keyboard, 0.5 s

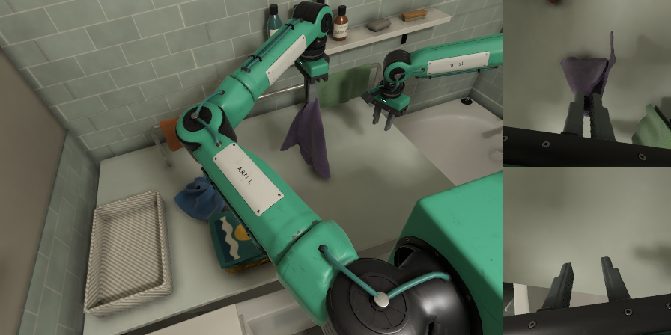R 353 675 753, 0 100 0, -59 0 81, 36. L 103 495 698, 0 100 -1, -28 1 96, 9. Base. Camera 820, -10 74 67, 99 13 0

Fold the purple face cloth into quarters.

L> a4 r61 w26 x4
